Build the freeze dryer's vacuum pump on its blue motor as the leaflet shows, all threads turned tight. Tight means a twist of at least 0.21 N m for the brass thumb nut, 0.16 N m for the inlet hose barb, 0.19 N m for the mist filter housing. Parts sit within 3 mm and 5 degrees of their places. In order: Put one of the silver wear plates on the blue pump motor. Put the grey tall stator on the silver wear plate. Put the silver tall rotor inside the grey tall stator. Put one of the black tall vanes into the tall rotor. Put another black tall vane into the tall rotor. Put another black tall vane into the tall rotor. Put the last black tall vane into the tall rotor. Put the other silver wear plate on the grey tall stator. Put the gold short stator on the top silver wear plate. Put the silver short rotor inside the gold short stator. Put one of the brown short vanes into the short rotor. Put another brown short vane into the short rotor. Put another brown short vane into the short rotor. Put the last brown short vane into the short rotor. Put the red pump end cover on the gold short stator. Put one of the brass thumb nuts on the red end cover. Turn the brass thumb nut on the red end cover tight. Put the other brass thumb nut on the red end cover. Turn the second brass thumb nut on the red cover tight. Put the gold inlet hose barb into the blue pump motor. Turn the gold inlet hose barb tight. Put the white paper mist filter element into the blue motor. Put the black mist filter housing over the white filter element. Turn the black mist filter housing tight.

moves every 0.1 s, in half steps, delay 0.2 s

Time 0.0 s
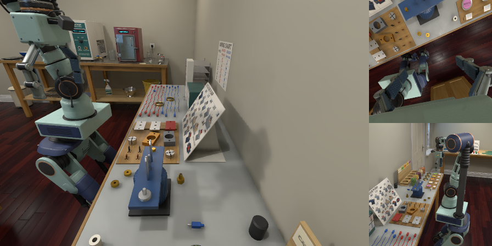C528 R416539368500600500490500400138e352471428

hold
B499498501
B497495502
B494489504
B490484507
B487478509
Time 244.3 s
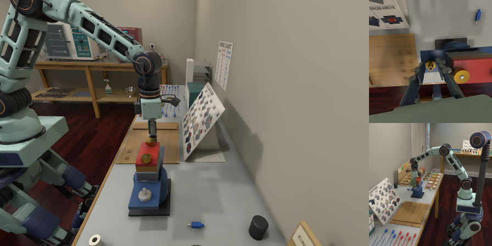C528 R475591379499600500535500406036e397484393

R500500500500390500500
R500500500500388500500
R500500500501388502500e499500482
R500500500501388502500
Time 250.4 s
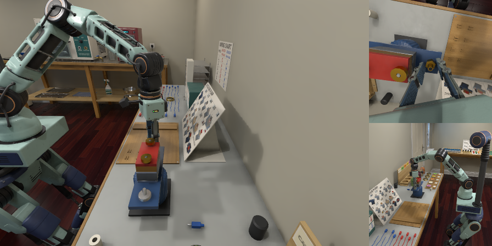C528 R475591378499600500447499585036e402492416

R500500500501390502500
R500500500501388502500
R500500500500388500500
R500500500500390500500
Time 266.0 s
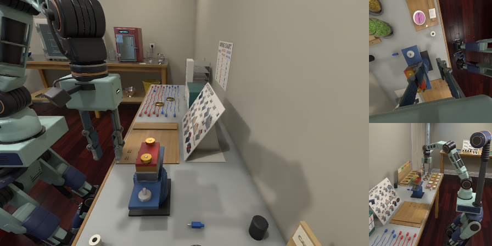C528 R455568332499600501400499491039e390479389

R474608441498446501500e534528460
R478608448500448500500e533532458
R480600456500456500500
R484588467498468499500
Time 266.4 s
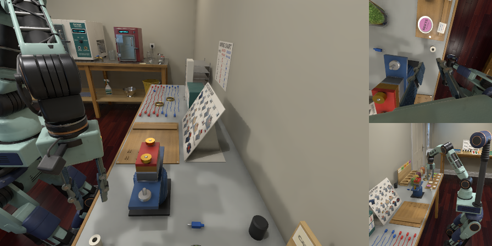C528 R448591318499600501413499451039e396484379

R490572480498480499500
R496546493
R499526498
R500510500
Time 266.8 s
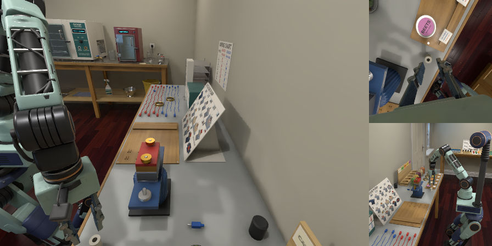C528 R445609312499600501425500434039e401491371

hold
hold
hold
hold
hold
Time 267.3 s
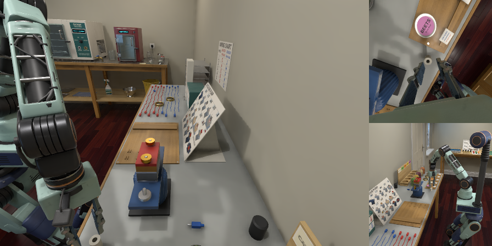C528 R445611312499600500425500434039e403492370

R502502499
hold
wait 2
R503508503
R508518506
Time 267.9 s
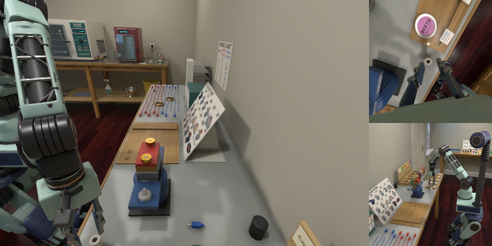C528 R446611312499600500425500434039e403492370

R508530506
R506534505
R501530502
R500522500
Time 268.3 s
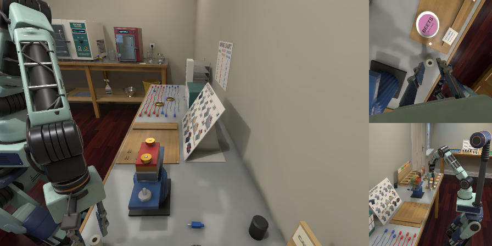C528 R447616313499600500425499434039e405494369

R500510500
R500502500500498500482
hold
R500500500
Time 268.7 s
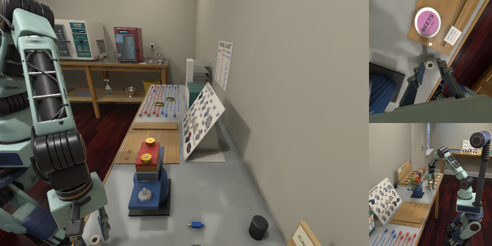C528 R447620313499600500425500434039e406496368

hold
R501498502
R501488502
R500474500500500500496
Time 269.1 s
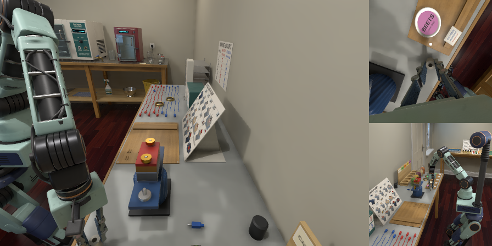C528 R447619313499600500426500433024e406496368

R502448499
R504422501
R510400505
R518390511
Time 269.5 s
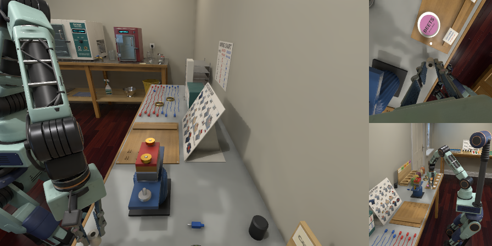C528 R447611313499600500426500433024e404493370

R527384515
R532388517
R537388518
R542390522500498500500
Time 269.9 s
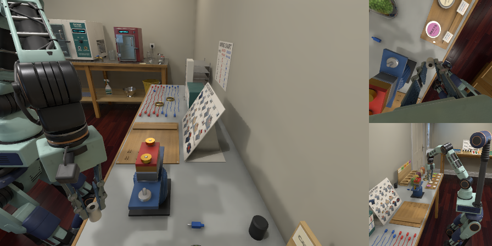C528 R452587315500600500426500433024e397486375

R555402529e514506510
R569416535
R574444538
R569470535
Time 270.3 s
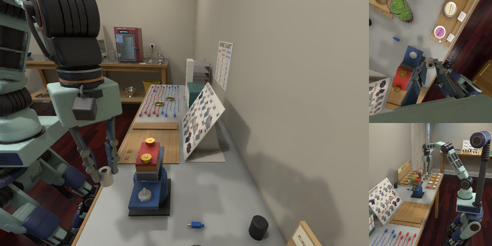C528 R462564321500600499426499433024e396484378

R554500527502498499500
R541524519
R524550509
R510566505
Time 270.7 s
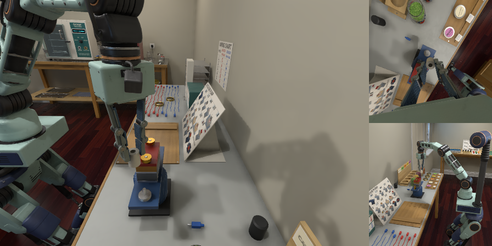C528 R475559328499600500427499432024e403490378

R505570503
R502564501
R500548500
R500528500
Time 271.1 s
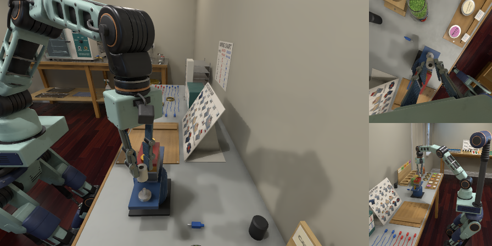C528 R478573329499600500427499432024e406493378

R498512501
hold
hold
hold
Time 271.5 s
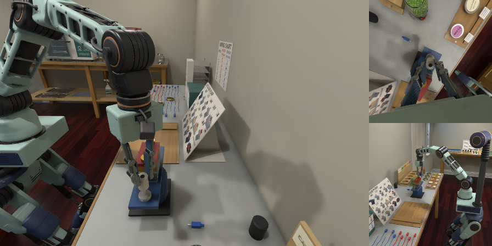C528 R478578329499600500427500432024e407494378

R502502499
R504506499
R504510499
R501510498500502500500
R499510498
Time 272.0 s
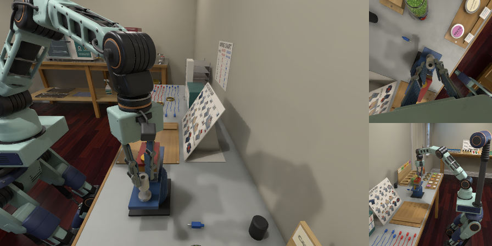C528 R478579329499600500427499432024e408494378

R500510500
R500510500
R500510500
R500510500
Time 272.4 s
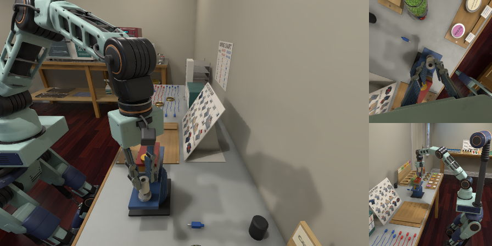C528 R478581329499600500426500433024e408495378

R500510500
R500510500
R500510500
R500510500
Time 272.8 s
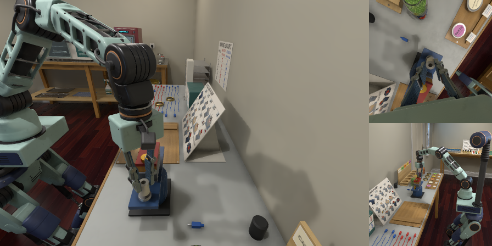C528 R478584328499600500426500433024e409495378

R500510500
R500510500
R500510500
R500500500
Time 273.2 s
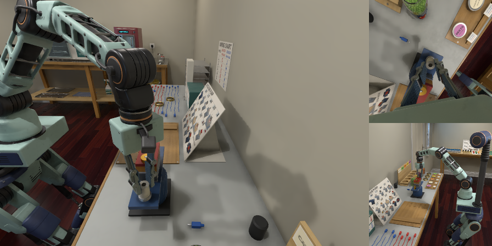C528 R478585329499600500426500433024e409496378

hold
hold
hold
hold
hold
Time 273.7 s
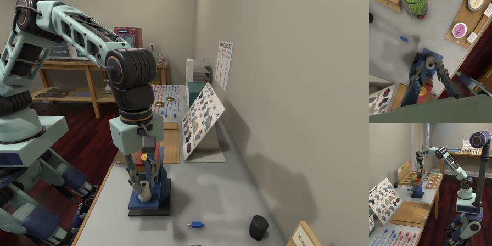C528 R478585329499600500426500433024e409496378

R500500500500500500510
hold
hold
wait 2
R500488500
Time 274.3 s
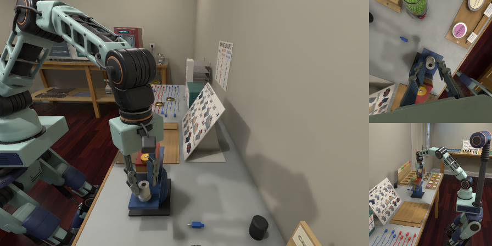C528 R478585329499600500426500433034e409496378

R500472500
R500448500
R500426500
R496420507500496500500
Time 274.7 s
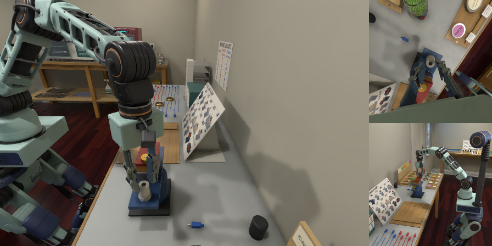C528 R478581329499600500426499433034e408495378

R491426519500490500521
R482450543500478500500
R469476568502466499500
R458492588500456500500
